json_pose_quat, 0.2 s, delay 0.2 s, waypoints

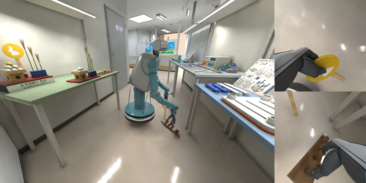R 403 -264 243, -56 -29 -78, 70 34 -63, 78, tips 15 4 125, 21 97 127, 4 95 126. L 399 198 255, -2 -66 -75, 13 -75 65, 3, tips 16 -38 124, 21 -57 125, 4 -57 125. Base. Camera 224 -1296 1036, -18 91 -37, 98 19 -1
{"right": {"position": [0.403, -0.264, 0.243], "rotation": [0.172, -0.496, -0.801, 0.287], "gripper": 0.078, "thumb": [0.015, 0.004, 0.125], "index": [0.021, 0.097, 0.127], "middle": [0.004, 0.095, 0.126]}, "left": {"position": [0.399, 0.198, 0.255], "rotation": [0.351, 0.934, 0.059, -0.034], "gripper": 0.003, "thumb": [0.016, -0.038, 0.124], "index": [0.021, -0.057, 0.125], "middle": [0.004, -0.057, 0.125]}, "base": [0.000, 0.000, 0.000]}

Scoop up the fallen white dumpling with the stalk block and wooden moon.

{"right": {"position": [0.422, -0.260, 0.243], "rotation": [0.170, -0.497, -0.802, 0.285], "gripper": 0.063, "thumb": [0.014, 0.018, 0.125], "index": [0.020, 0.091, 0.128], "middle": [0.005, 0.087, 0.125]}, "left": {"position": [0.398, 0.198, 0.256], "rotation": [0.350, 0.934, 0.057, -0.033], "gripper": 0.000, "thumb": [0.019, -0.059, 0.117], "index": [0.020, -0.043, 0.120], "middle": [0.005, -0.051, 0.122]}}
